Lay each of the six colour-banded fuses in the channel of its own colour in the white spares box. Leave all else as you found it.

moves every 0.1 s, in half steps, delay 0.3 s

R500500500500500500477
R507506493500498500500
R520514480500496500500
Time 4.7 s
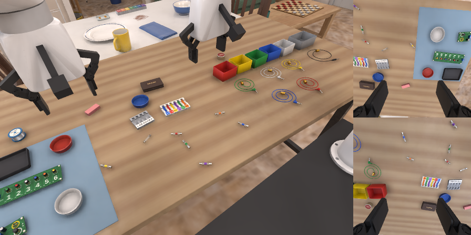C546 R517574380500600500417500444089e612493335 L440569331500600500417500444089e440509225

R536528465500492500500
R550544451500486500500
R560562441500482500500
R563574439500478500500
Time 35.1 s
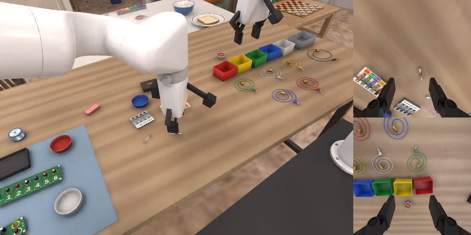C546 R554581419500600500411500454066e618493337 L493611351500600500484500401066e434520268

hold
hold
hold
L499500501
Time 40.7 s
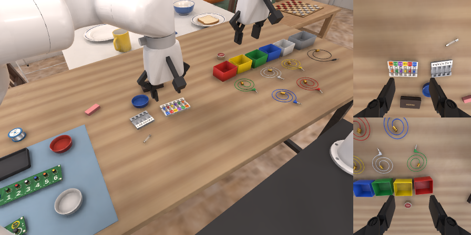C546 R554581419500600500411500454066e618493337 L487597370500600501411501454066e434528279

L499490496
hold
hold
hold
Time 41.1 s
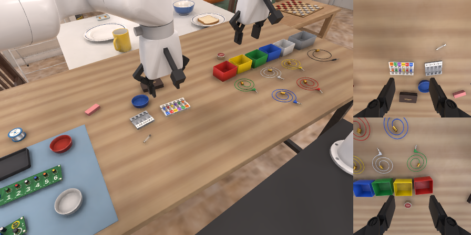C546 R554581419500600500411500454066e618493337 L486590366500600501411500454066e433525274

hold
hold
hold
hold
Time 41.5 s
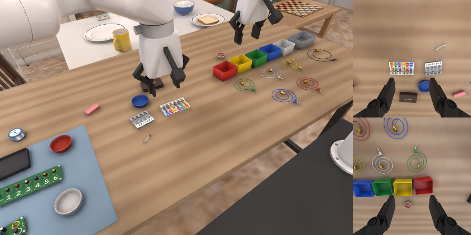C546 R554581419500600500411500453066e618493337 L486590366500600500411500454066e433525274

hold
hold
hold
hold
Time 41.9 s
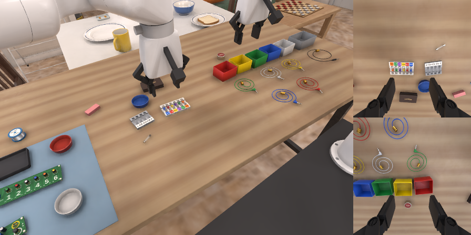C546 R554581419500600500411500454066e618493337 L486590366500600500411500454066e433525274

done
